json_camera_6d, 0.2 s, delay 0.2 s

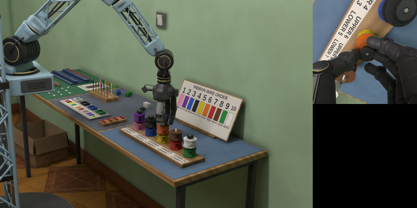R 33 74 2059, 0 95 31, 35 -29 89, 23, tips 0 -20 175, 30 11 175, 0 26 179, -30 11 175. Base. Camera 821, 1 -95 -31
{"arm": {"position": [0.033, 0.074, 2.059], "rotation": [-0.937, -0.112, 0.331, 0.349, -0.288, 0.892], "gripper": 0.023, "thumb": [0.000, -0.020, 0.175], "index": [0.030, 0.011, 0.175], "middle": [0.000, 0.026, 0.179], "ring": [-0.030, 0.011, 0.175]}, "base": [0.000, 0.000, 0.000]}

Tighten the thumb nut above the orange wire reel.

{"arm": {"position": [0.030, 0.073, 2.061], "rotation": [-0.349, -0.286, 0.893, 0.937, -0.102, 0.334], "gripper": 0.008, "thumb": [0.000, -0.012, 0.172], "index": [0.030, 0.015, 0.176], "middle": [0.000, 0.013, 0.176], "ring": [-0.030, 0.015, 0.176]}, "base": [0.000, 0.000, 0.000]}
